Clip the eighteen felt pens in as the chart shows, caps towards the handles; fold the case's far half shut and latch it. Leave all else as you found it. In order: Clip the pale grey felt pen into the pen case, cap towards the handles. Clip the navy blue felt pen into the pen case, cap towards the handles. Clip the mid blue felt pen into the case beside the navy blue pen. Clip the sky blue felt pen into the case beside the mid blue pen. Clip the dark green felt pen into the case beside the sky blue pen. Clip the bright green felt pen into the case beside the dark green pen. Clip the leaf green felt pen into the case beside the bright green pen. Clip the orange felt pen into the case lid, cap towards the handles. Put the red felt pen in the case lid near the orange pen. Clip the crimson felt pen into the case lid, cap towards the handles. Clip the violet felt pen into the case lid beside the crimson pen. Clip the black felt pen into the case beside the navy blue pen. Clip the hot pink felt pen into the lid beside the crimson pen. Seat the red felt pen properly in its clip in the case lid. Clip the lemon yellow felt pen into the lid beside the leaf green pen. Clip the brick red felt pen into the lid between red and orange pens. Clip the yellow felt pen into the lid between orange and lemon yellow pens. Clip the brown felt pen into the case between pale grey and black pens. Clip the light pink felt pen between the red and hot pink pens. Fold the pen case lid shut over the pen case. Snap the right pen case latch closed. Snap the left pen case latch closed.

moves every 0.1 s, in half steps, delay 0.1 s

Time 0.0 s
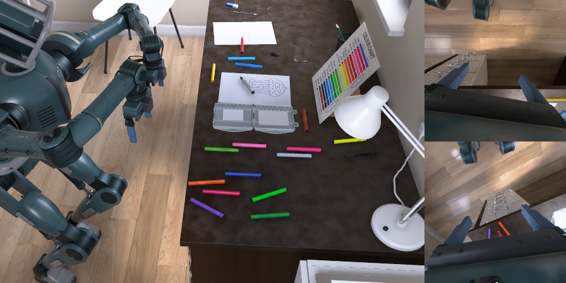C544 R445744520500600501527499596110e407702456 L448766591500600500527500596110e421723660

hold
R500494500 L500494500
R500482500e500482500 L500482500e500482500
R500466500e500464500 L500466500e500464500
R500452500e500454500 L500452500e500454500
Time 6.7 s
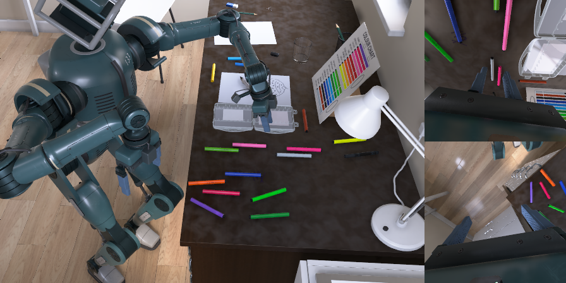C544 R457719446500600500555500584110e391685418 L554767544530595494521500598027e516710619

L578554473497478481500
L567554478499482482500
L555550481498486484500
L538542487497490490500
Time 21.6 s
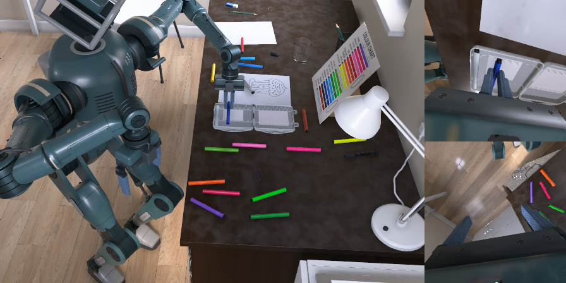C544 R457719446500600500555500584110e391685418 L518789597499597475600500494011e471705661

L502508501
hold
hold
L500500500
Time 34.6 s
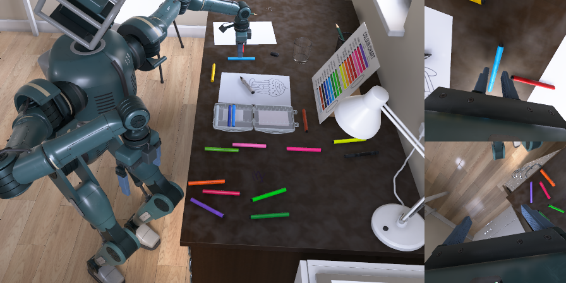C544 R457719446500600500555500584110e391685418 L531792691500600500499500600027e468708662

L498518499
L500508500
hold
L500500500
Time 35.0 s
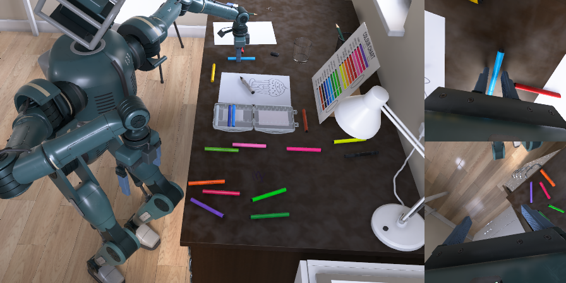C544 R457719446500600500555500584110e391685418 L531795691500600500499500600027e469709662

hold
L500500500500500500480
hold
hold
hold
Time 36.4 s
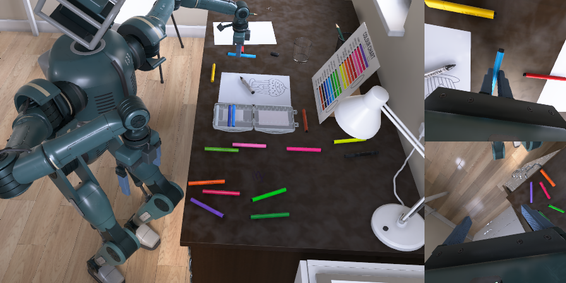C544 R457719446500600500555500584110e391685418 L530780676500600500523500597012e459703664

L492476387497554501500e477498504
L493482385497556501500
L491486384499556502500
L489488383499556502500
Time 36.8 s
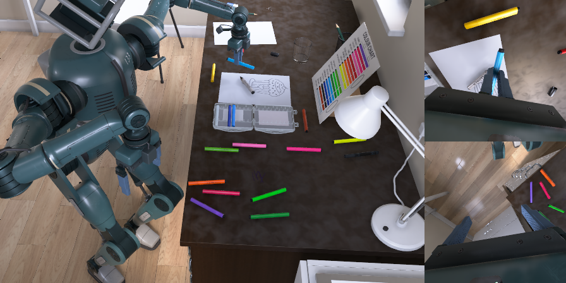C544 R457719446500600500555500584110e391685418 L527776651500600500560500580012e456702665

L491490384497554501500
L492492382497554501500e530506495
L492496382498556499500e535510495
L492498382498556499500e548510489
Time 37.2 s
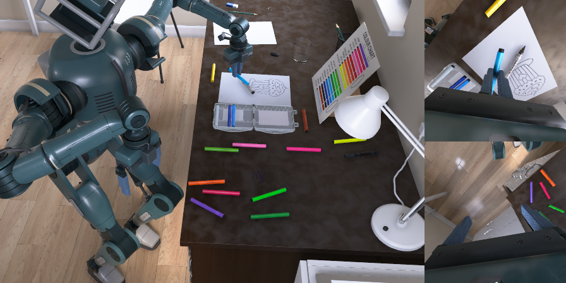C544 R457719446500600500555500584110e391685418 L525774623500600500590500544012e462703664

L489502383497556501500e558508485
L490508386499554502500e569510479
L490512397500548500500e569510474
L492516413500542500500
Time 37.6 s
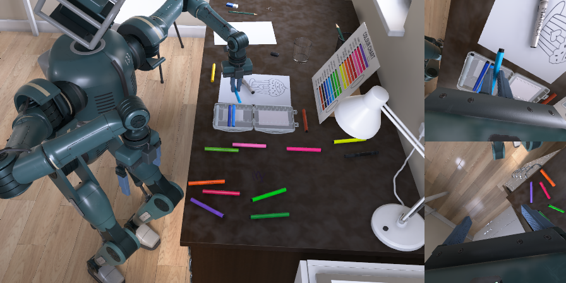C544 R457719446500600500555500584110e391685418 L523775603500600500599500511012e476705659

L493520437498530499500
L497522460498518499500
L497514481
L500504496500502500500
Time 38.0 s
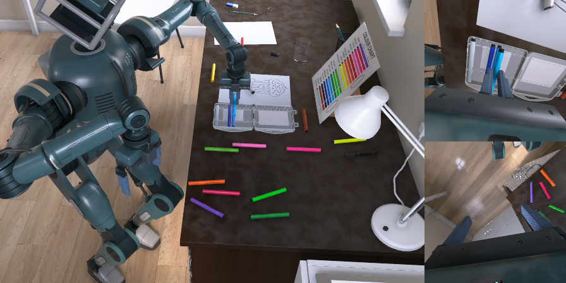C544 R457719446500600500555500584110e391685418 L522779593500600499600500495012e484706655

hold
hold
L502518501500502500500
L501536498
L501540498
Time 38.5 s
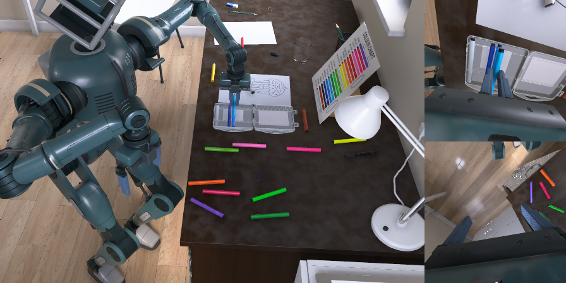C544 R457719446500600500555500584110e391685418 L522783593500600499600500494012e485706655

L500536500
L499528502
L499522502
L500518500
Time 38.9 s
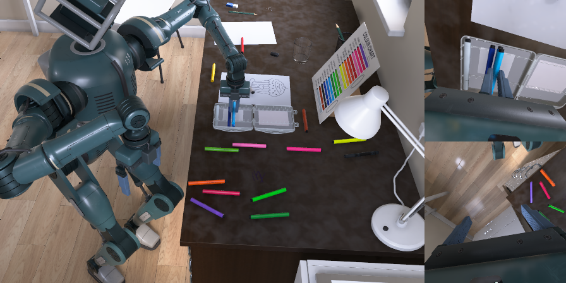C544 R457719446500600500555500584110e391685418 L522788593500600499600500494012e487707654

L500516500
hold
hold
hold
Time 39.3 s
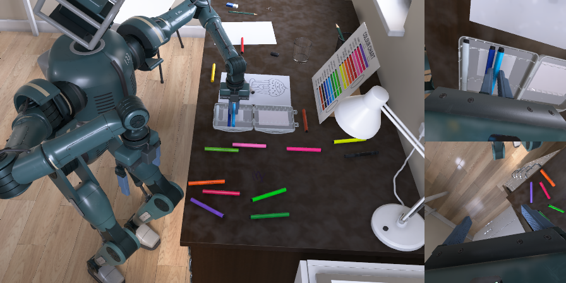C544 R457719446500600500555500584110e391685418 L522790593500600500600500494012e487707653

L500502500
L502494501
L504486500
L507482499
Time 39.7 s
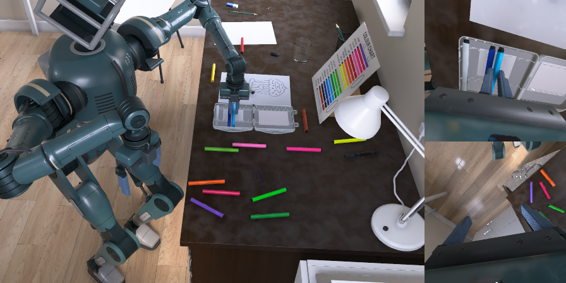C544 R457719446500600500555500584110e391685418 L523789593500600499600500494012e487707654

L515490500
L522498498
L518506499
L509512499
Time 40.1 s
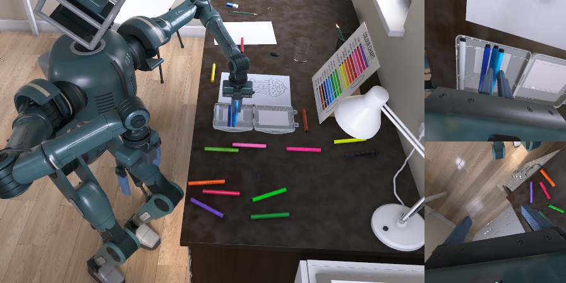C544 R457719446500600500555500584110e391685418 L526788593500600499600500494012e488707653

L502512501
L500508500
hold
hold
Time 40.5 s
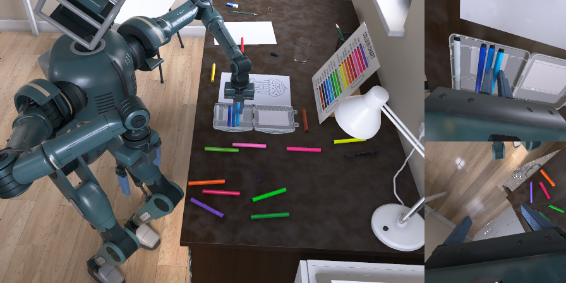C544 R457719446500600500555500584110e391685418 L526790593500600499600500494012e489708652

hold
L500500500500500500515
hold
hold
hold
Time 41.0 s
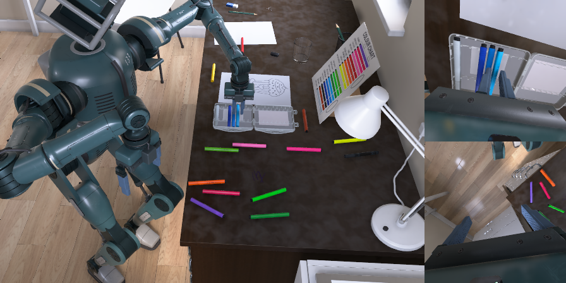C544 R457719446500600500555500584110e391685418 L526790593500600499600500494026e489708652

L500488496
L500466489499496502500
L504448465496486500500
L505442429494472500500
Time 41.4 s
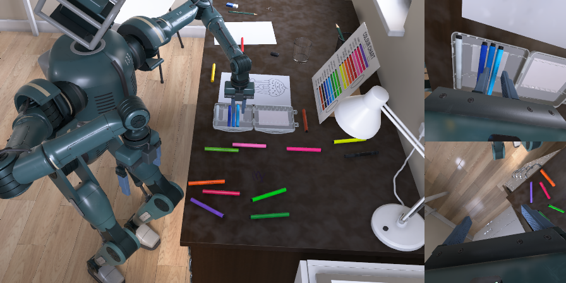C544 R457719446500600500555500584110e391685418 L527785591499600499600500497027e489707652

L508450400491462501500
L509466387489458500500
L511478383488456497500e565506442
L512484382487454495500
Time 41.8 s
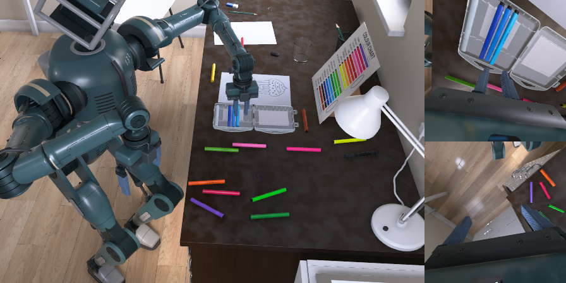C544 R457719446500600500555500584110e391685418 L528775567502600491596500528027e502710641

L512488382487452495500
L510494381489452495500
L512496382490452494500
L512496382490454492500
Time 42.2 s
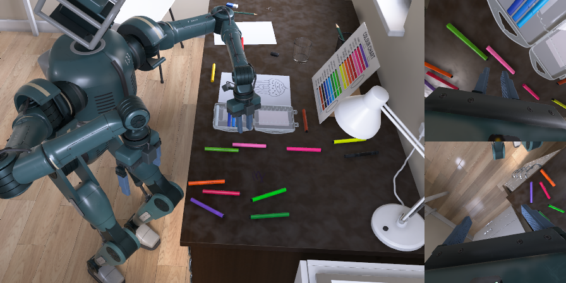C544 R457719446500600500555500584110e391685418 L531773545509599486583500556027e514712623

L511500383490454492500e542504398
L511502383490452492500e535506389
L513502384491452490500e525508385
L512506386494454489500
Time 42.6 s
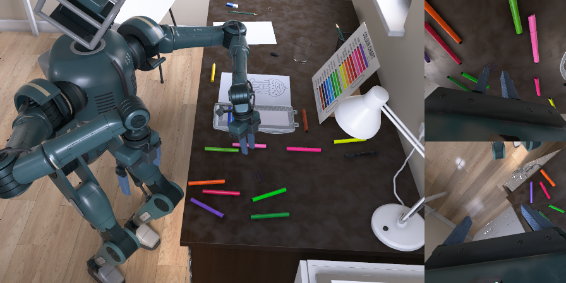C544 R457719446500600500555500584110e391686418 L533773519521597485559500581027e522714599

L512508386494454489500
L512512386494454489500
L511514388496454488500
L512518391496454488500
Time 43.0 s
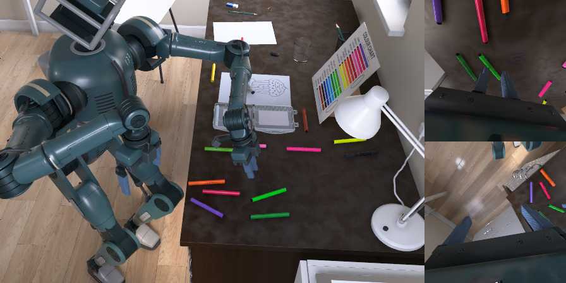C544 R457719446500600500555500584110e391685418 L536775492534594492524500597027e520717571

L511522399498456488500
L510524411500462489500
L506524433499472491500
L506526455499480493500
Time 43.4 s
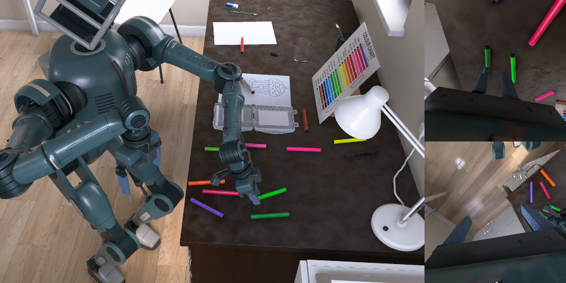C544 R457719446500600500555500584110e391685418 L538779474541591501498500600027e509721546

L505522476500488496500
hold
hold
hold
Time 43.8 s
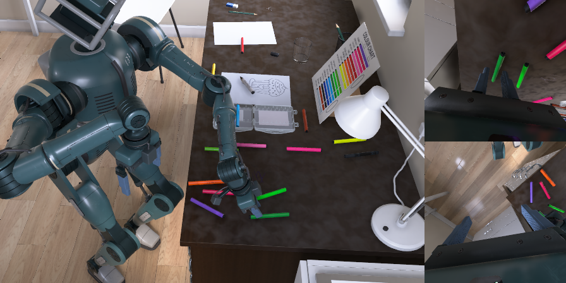C544 R457719446500600500554500584110e391685418 L538783469543590504491500600027e505722540

L507514505
L513530510e501508507
L513540512e500512506
L509538510500498500500
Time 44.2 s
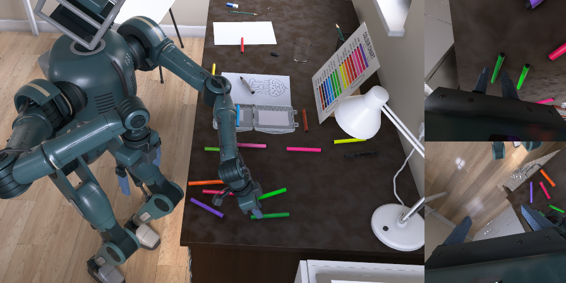C544 R457719446500600500555500584110e391685418 L540787470543590504491500600027e505724541

L506530507
L502516501
L500506500
hold
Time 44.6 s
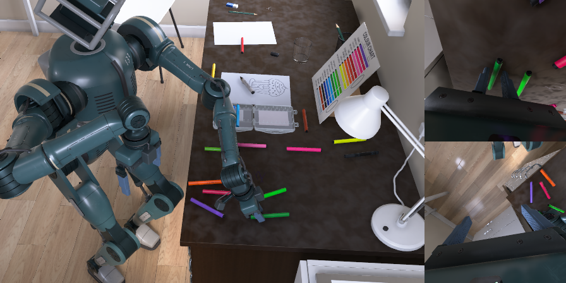C544 R457719446500600500555500584110e391685418 L541792471543590504490500600027e504726541

hold
L500500500500500500480
hold
hold
hold
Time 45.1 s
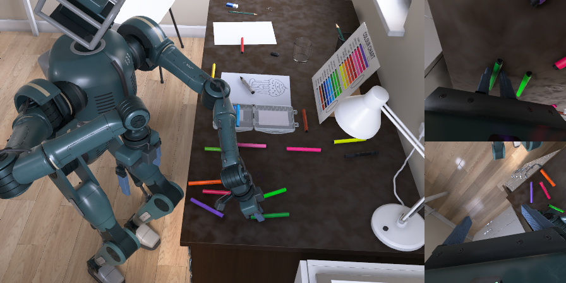C544 R457719446500600500555500584110e391685418 L541792471543590504490500600012e504726541

hold
hold
L498488504500502500500
L499468508500504500500
L499450528500510500500
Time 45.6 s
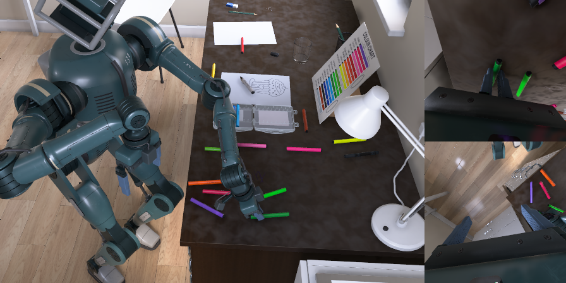C544 R457719446500600500555500584110e391685418 L541789472544590504492500600011e506725543

L497444555500522500500
L497448581500530500500e565464611
L494458595499536502500
L492470600501538503500
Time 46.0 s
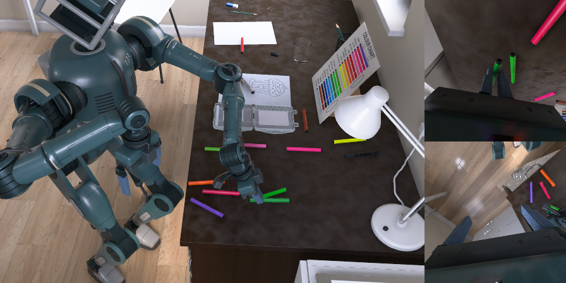C544 R457719446500600500554500584110e391685418 L540779485544590496508501600011e519718565

L492478600502538501500
L492482600500538500500
L492486600500540500500
L492488600502540501500e492480631
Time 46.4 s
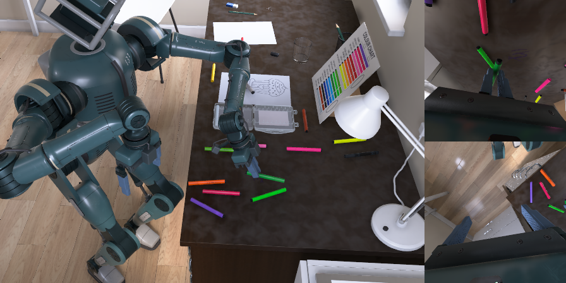C544 R457719446500600500555500584110e391685418 L538775506541590483536501593011e522715593

L492490600502538501500e481476626
L492490600500538500500
L490492599500538500500
L489494601500538500500
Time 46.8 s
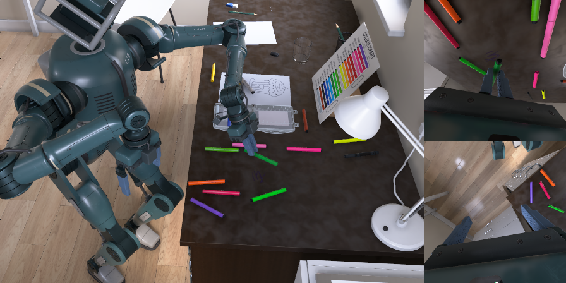C544 R457719446500600500555500584110e391685418 L536772527535590472561501579011e516711620

L491496602500538500500
L491498602502538501500
L489498601503538499500
L489498601501538498500
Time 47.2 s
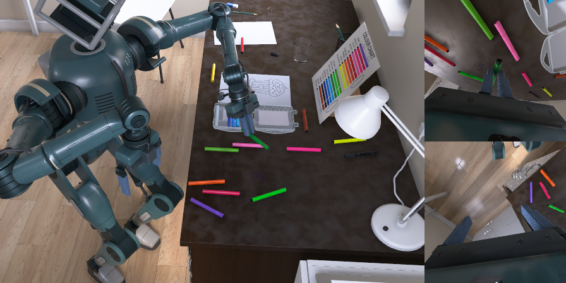C544 R457719446500600500555500584110e391685418 L533771552524590463583500556011e500709643

L491500602500540500500
L491504602500540500500
L489508601501538498500
L488510603503538499500
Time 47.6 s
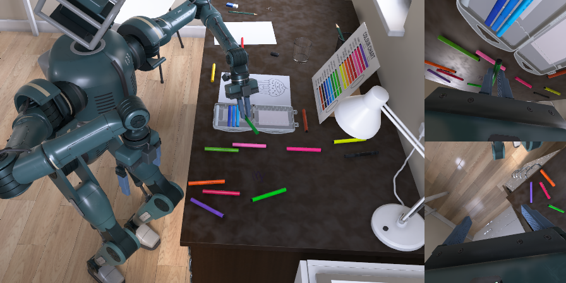C544 R457719446500600500555500584110e391685418 L531772571515589458594501534011e481706657

L488512603502540501500e436498530
L489514597502538501500e450504523
L489516586500534500500
L490518572500528500500
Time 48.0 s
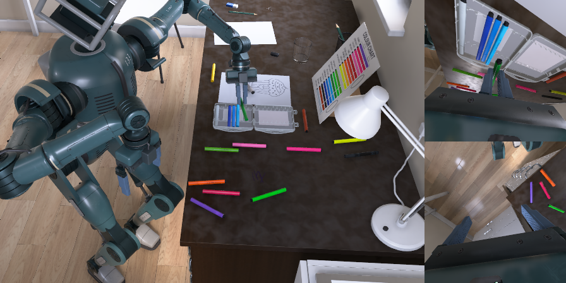C544 R457719446500600500554500584110e391685418 L529774592503590455600501507011e469706662

L493522549502520501500
L497520529503512499500
L499512513
hold
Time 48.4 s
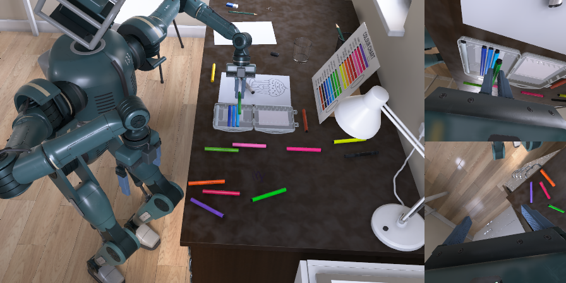C544 R457719446500600500555500584110e391685418 L527778601497590456600500494011e468706662

hold
hold
L496514483
L494530472
